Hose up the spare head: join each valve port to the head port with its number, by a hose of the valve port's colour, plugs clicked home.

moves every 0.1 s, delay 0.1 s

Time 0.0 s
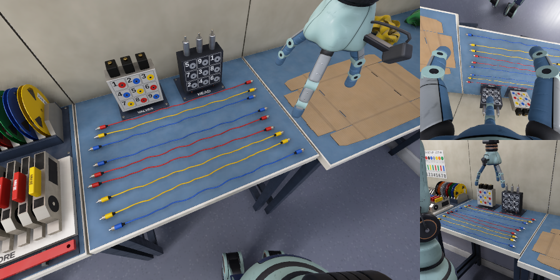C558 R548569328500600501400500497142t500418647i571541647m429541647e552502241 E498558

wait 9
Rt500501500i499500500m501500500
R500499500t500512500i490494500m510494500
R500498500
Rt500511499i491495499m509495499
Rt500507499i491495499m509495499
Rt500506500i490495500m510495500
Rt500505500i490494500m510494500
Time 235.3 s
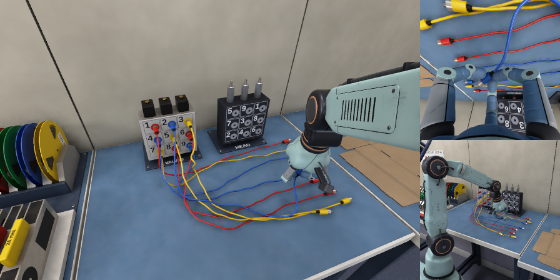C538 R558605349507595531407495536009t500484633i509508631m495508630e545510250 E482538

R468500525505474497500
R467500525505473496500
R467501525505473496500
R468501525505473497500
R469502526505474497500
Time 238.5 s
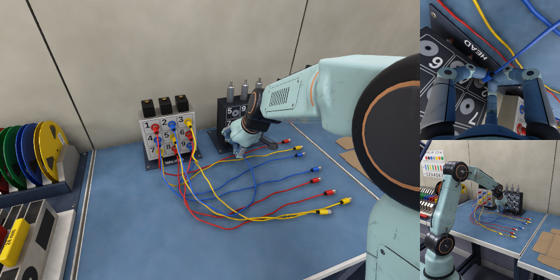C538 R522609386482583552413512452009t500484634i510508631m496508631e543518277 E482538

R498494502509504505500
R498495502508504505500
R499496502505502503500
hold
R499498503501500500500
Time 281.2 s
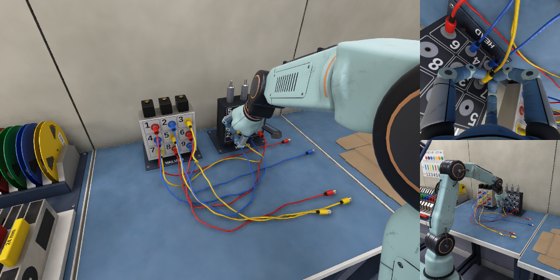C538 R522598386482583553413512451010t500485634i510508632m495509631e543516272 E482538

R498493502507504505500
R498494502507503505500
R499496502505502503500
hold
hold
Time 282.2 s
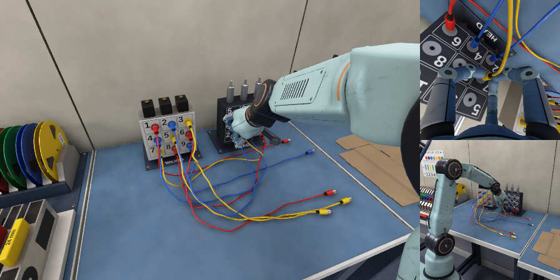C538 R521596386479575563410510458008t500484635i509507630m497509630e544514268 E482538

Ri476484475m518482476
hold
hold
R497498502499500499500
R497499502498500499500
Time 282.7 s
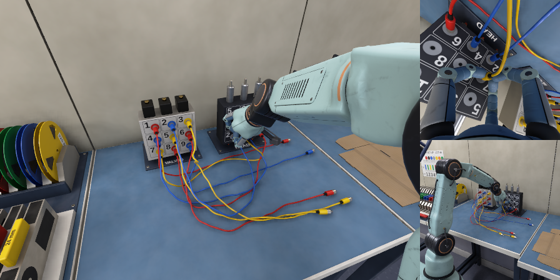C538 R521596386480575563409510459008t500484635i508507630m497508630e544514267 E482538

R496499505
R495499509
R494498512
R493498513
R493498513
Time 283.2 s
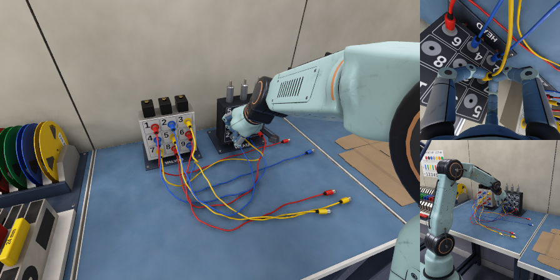C538 R521596388480576562409510459008t500484634i509506630m498508630e543515270 E482538

R494499511
R493499512
hold
hold
R495499506
R497499501
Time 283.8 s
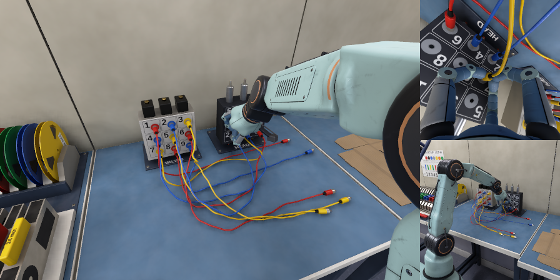C538 R520596389480576561409510459008t500484634i509507630m498508630e543515271 E482538

R498499499
R498499498
Rm518483475
hold
hold
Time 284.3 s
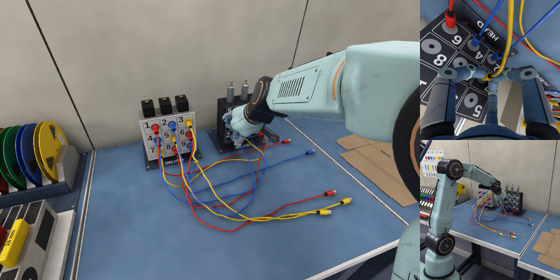C538 R521596387480576562409510459007t500484635i508506630m497508630e544515269 E482538

R498499499500499500500t500515490i486491489m511490489
Rt500499500i499500500m501500500
Rt500498500i501501500m498501500
R498499499t500496499i503502500m496502500
Rt500493498i507504500m489505500
Rt500494497i507503501m488504501
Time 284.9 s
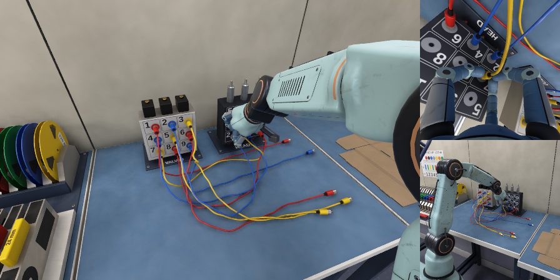C538 R521595387480576562410510458012t500480635i510507631m495509631e544514269 E482538

Rt500497498i506503502m489501502
Rt500502499i504501501m493501502
Rm493500503
Rt500503500m493500503
Rm492499503
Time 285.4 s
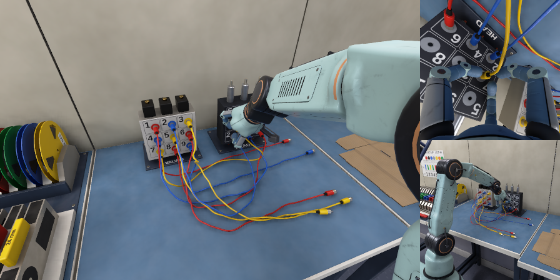C538 R521596387480576562410510458025t500478633i518510632m486512631e544514268 E482538

Rm491499503
R500499500m491499503
R501497499499501500500m490499503
R503493494497501499500m490499503
R506487486495501498500
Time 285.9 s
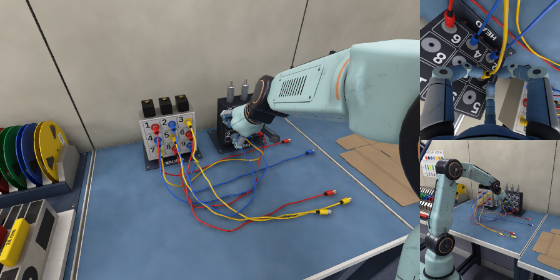C538 R521595386480577561410510458027t500479633i518511632m481511633e544514268 E482538

R512487478492507500500m497500501
R519493473491516502500m504501499
R524501474490523504500m506501498
R524507478490526505500
R525510480491528505500
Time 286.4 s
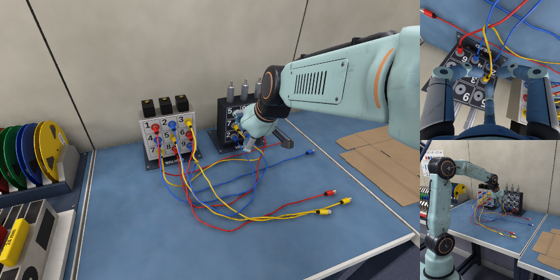C538 R531592372493586551401499487027t500479633i518511632m480511633e545511258 E482538

R524510480492528505500
R524510479491527505500
R525509480491527505500
R524510480492528505500
R524510479492528505500
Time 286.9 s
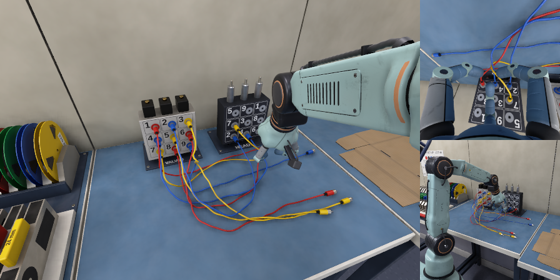C538 R544597361506592539406491534027t500479633i518511632m481511633e546511255 E482538

R524509478491527505500
R524509477491527505500
R524510474491528506500
R524510472492527506500
R524510468492527505500
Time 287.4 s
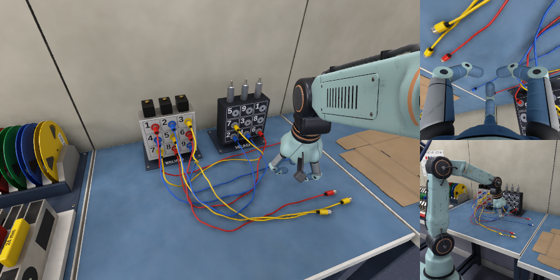C538 R559604346510598517442492581027t500479633i518511632m481511633e545511254 E482538

R523510462491527505500
R521512461492525505500
R518517464493522504500
R512520475495515502500
R505520489497506501500
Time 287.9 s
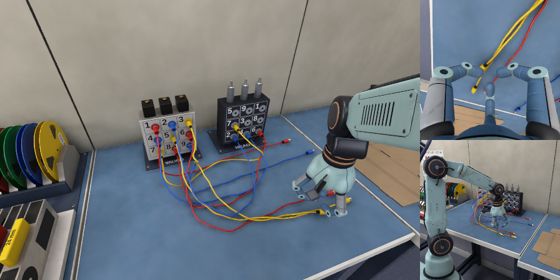C538 R569612326505600501482500598027t500479633i518511632m481511633e544510251 E482538

R501515498
hold
R500501500
hold
hold
hold
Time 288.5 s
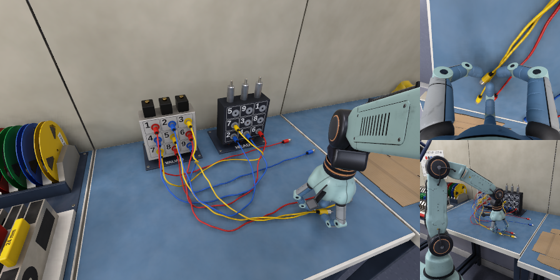C538 R569616326505600500482501598027t500479633i518511632m481511633e545510253 E482538

R506503504
R511506508
R510508508
R506509504
R502509501
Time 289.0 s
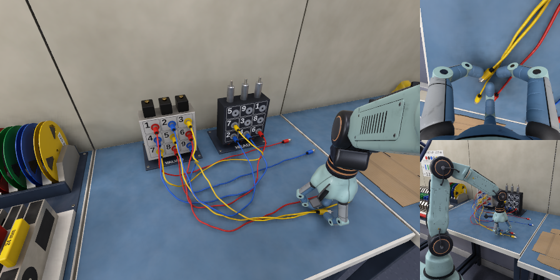C538 R573619328505600500482501598027t500479633i518511632m481511633e546511257 E482538

R500507500
R500504500
Ri501501502m501500500
hold
hold
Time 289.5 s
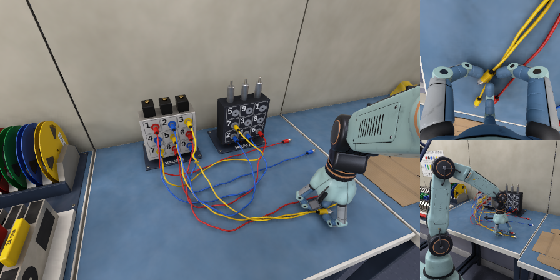C538 R573621329505600500482501598027t500479633i518510631m481511632e546511259 E482538

Rt500505500i497499502m504498500
hold
Ri501501501m505498500
Rt500501499i498499499m504499498
Rt500507495i488494493m513493491
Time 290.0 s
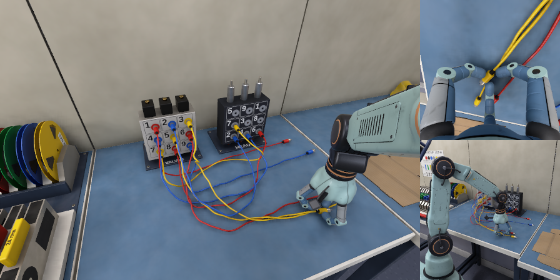C538 R574620329505600500482501598023t500483633i518510632m482510633e546511259 E482538

Rt500515489i478488484m522488482
Rt500520484i472485474m527485473
Rt500520486i477486479m522485478
Rt500517490i483487485m515486485
Rt500513494i488490490m509487490
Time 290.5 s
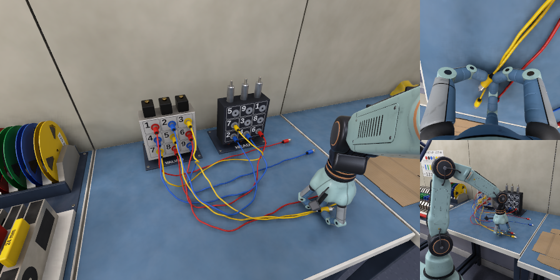C538 R573621328505600500482501598007t500487628i508507627m496510627e546512259 E482538

Rt500514493i487490489m510487490
Rt500515491i486490489
Rt500517489i486489488m511486489
Ri486489488
R500492500500499500500t500514491i489491491m508488492
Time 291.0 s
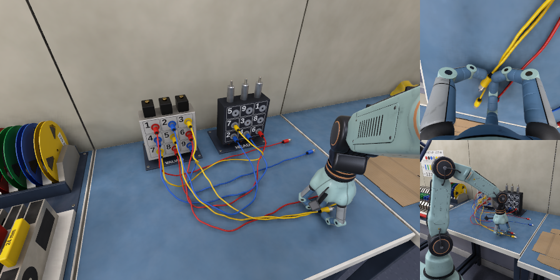C538 R573621328505600500482501598007t500486632i507507629m496510628e546512259 E482538

R499481501t500512493i492493494m505490495
R495473506502493499500t500511494i493494496m503491496
R490471514504484497500t500510495i495495497m502492497
R485474520504477496500m501492498
R483477523505474496500m502492496
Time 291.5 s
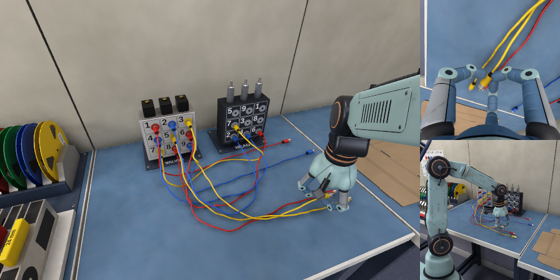C538 R570609333508600505466498594008t500485634i508507630m495510630e545511254 E482538

R482480524506473496500m503491496
R482481523506473497500t500511493i493494495m504491495
R483482523505474497500
R483484524506473496500
R483487523506473496500i494494496m503492496
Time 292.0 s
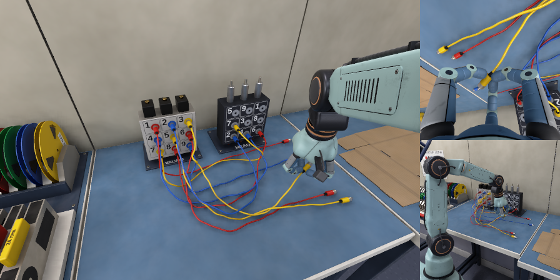C538 R561598346509598519424495564008t500485634i507507631m495509630e545510252 E482538

R482488523506473496500
R482491524506473496500
R483493524506473497500
R483496523506474497500
R483498524506473496500
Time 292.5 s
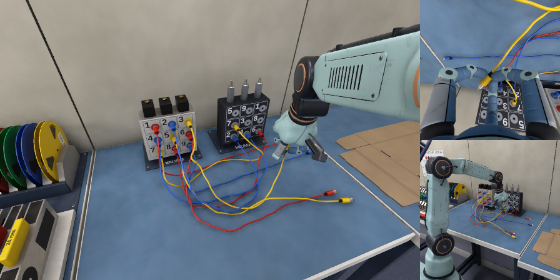C538 R551593360503594533402497517008t500485634i507507631m495509631e545511254 E482538

R483500524506473496500
R483501524506473496500
R483502524506474497500
R483503526506474497500
R484508527505479497500
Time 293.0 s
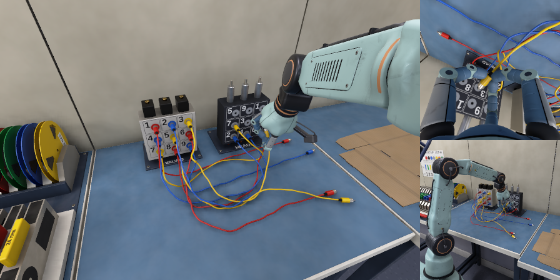C538 R541593374491590542406506467008t500485634i507507631m495510631e546512262 E482538

R486512527503486498500
R490513522502493499500
R494511516501497500500
R497506509
R499503505
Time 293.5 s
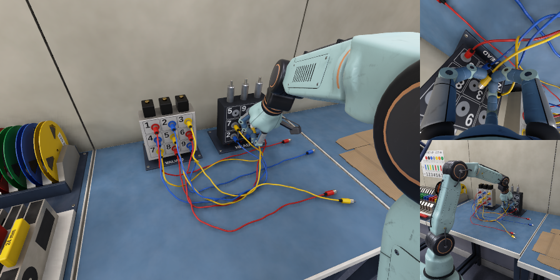C538 R535599385486589543414510450008t500486634i507507631m495510631e545517275 E482538

hold
hold
R500500500
hold
hold
hold
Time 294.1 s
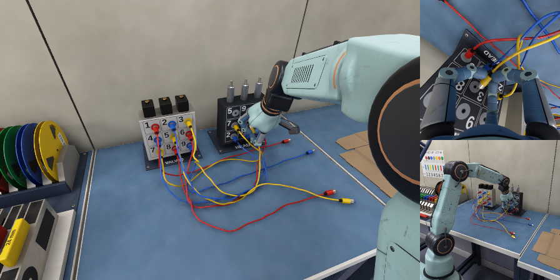C538 R535599386486589543414510450008t500486634i507507631m495510631e545517276 E482538

hold
hold
R501502505500497498500
R501504509499494497500
R500504509499496498500
R499502507500498499500
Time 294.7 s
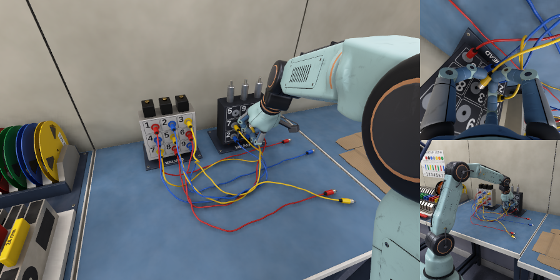C538 R535600388486590542416512447008t500486634i507507631m495510631e545519279 E482538

R498500505
R498500505
R499498503502501501500
R499496501503502502500
R499494500504503503500
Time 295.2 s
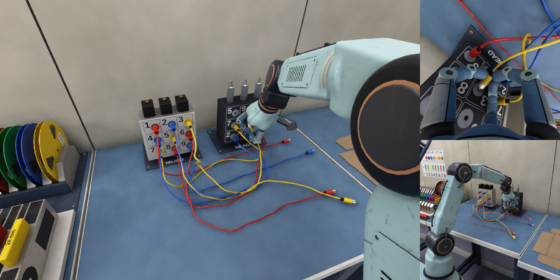C538 R535601391486589543417512446008t500486634i508508632m495510631e545519280 E482538

R499494500504503503500t500510494i494493494
R498494500505503504500
R498495500505504505500
R498494500506504505500
R497494499506504504500
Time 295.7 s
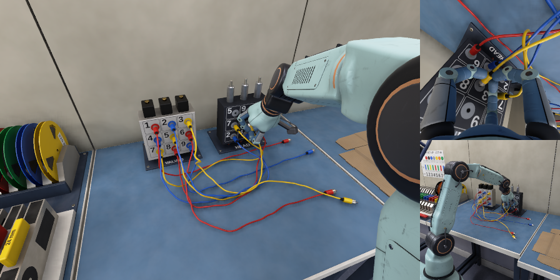C538 R534599390483585550413511452009t500486634i509508632m495510632e545517276 E482538

R497494499506504505500
R498494500507504505500
R498494501507504505500
R498494501507504505500
hold
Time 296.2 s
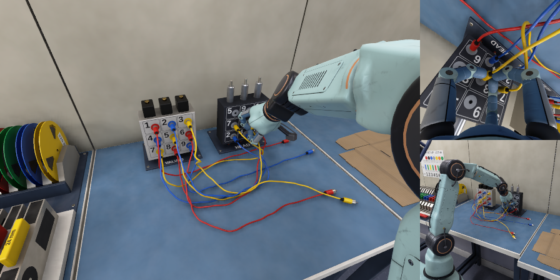C538 R534597389480577560409508459010t500485635i510507632m495510631e545515271 E482538

R499498502502501501500
hold
R499498502
hold
hold
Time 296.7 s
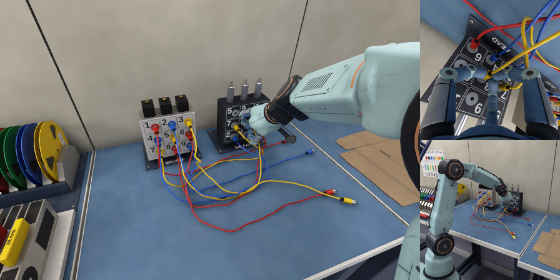C538 R534596389479574564408507462010t500485635i511507632m495509631e545515269 E482538

R500499498
R501500494
R504498486
R507495480499501500500
R510494476497506502500
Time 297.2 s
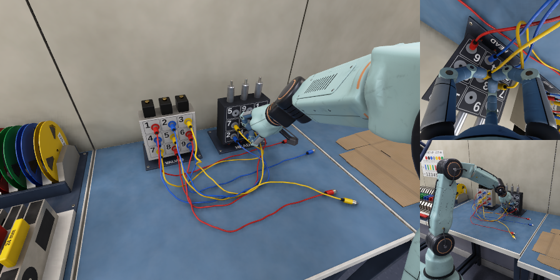C538 R535595386479574564408507462009t500485635i510507632m495509630e546514266 E482538

R511495475496512503500t500510493i493495495m502493497
R511498478495515503500t500509494i495496496m501494498
R511500482494517504500t500510494i494495496
R510502484493517504500t500511493i493495495m502493497
R510502485493517504500i493494494m503493496
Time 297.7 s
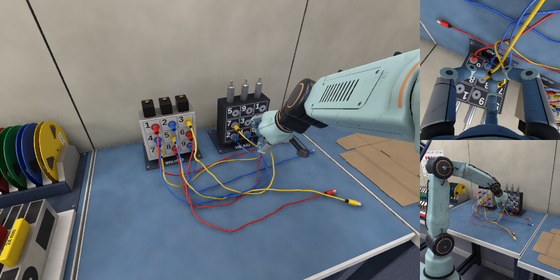C538 R540593374488578562402499483009t500485635i509507632m495509630e545511255 E482538

R510501485494517504500i492494494m504492496
R510501484494517504500t500510493i494495495m502493497
R510501484494518504500t500509494i495495496m501494498
R510502485494518504500
R510503485494517504500
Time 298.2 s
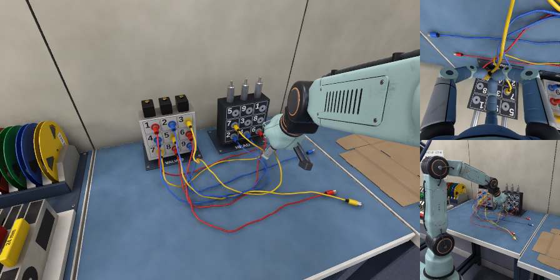C538 R547594364502584554402490519009t500485635i509507632m495509630e546510249 E482538

R510503484494517504500
R510503484494517504500
R510504485494517505500
R510505485494517505500
R510505485494517504500
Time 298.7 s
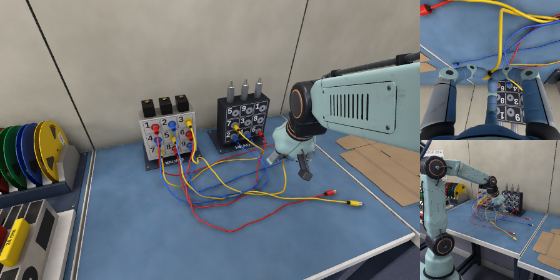C538 R552596356509590544413486547009t500485635i509507632m495509630e546510247 E482538

R510505485494517504500
R509506485494516504500
R509506485494516504500
R510507485493517504500
R511508485493517504500
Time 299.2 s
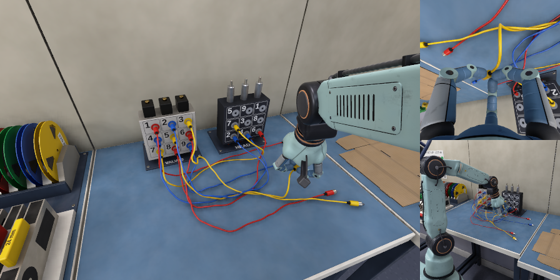C538 R558600346513595528436486576009t500485635i509507632m495509630e545510247 E482538

R510508485494517504500
R510508485495517504500
R510508485494516504500
R510508485494516504500
R510509485494517504500
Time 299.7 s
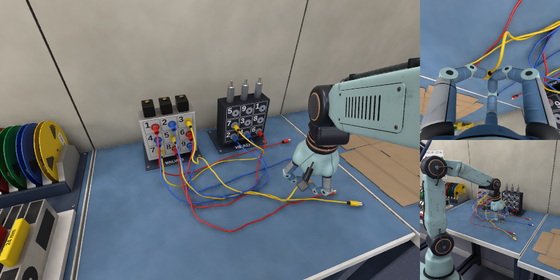C538 R563604338512598515462491592009t500485635i509507632m495509630e545510249 E482538

R511509485494517504500
R513510485494516504500
R518514487495513504500
R521517489496510503500
R519517493498506501500
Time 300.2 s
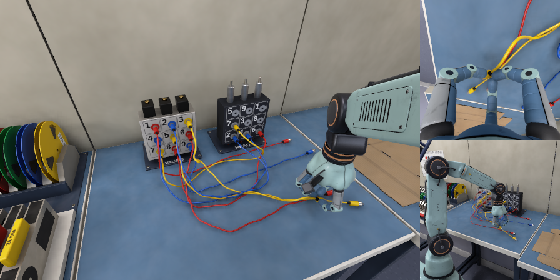C538 R570610330506600501491499600008t500485635i509507632m495509630e545510253 E482538

R514515497
R510513498
R508511499
R506510499
R505510500t500509494i494495494m501495499
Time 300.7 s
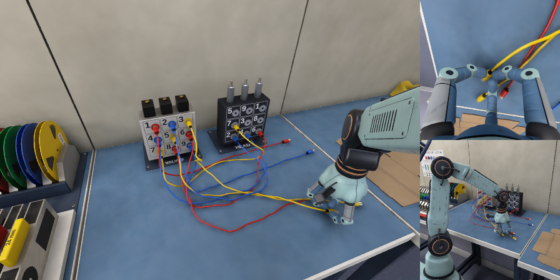C538 R578618327505600499496501600008t500486635i509507633m495508629e546511258 E482538

R503507500i494495496m502497499
Rt500509494i493494496m502498499
hold
hold
Rt500505497i496497498m501499500
Rt500499500i499500500m500500501
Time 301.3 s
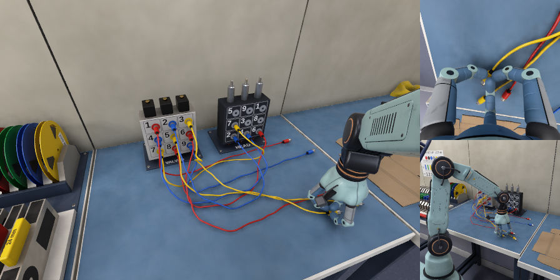C538 R579619327506600500496501600004t500487634i509507630m496503627e547511259 E482538

Rt500498500i502501500m498501500
Rt500495500i503502501m496503501
Rt500491500i508505502m489506503
Rt500491500i510505503m484508507
Rt500496499i506502502m481509509
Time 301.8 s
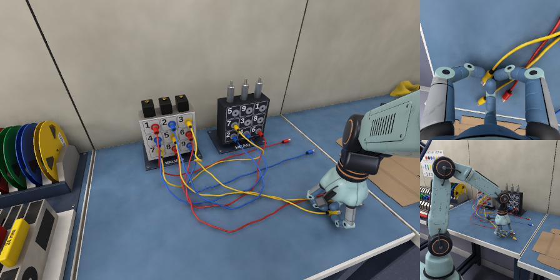C538 R579620327506600499496501600015t500480633i514510631m494505624e546512259 E482538

Rm482508510
Rm487506508
Rt500501500m500500502
Rt500501500m505498499
Rm506497498
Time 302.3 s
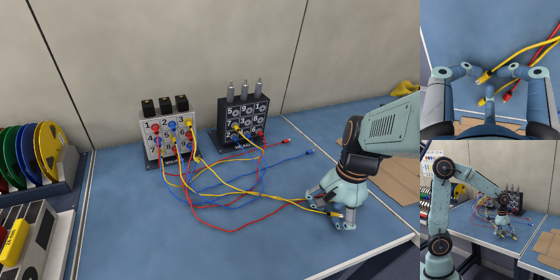C538 R579621327505600499496501600030t500478633i519511632m478513634e547512260 E482538

hold
R499496500
R498486499
R495483497
R490491494
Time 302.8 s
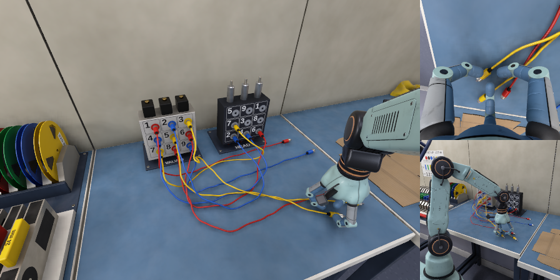C538 R578616326506600500496501600027t500479633i519511632m481511632e545511256 E482538

R488499493
R493501496
hold
hold
hold
hold
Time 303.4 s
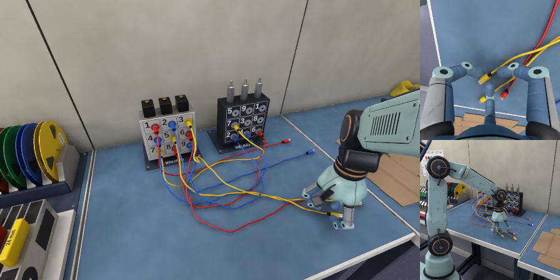C538 R575616324505600499496501600027t500479633i519511632m482511632e544511254 E482538

R507503503500503500500
R514506505500507500500
R513508505500506500500
R507509503500503500500
R503509501500502500500
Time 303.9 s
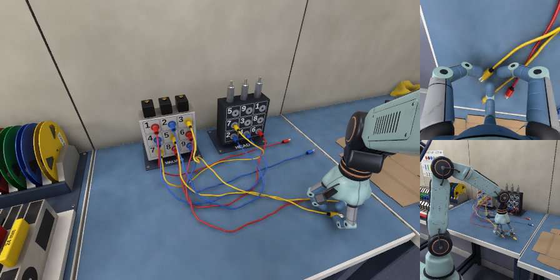C538 R579619326505600499504501600027t500479633i519511632m482511632e546511258 E482538

R501508500
R500505500
hold
Ri500500501
hold
Rt500504500i497498501m504497500
Rt500505500
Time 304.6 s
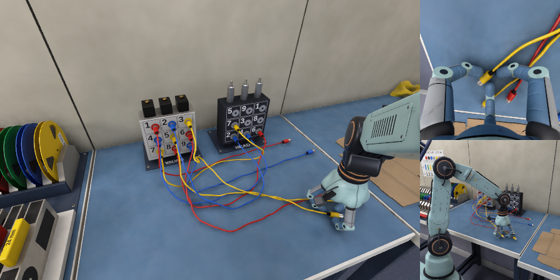C538 R580621326505600499505501600027t500479633i518511632m482511632e547512260 E482538

Ri497498501m504498500
Rt500504500i496498501m504498500
Rt500499500i496497500m501500500
hold
Rt500504497i495497497m506496496
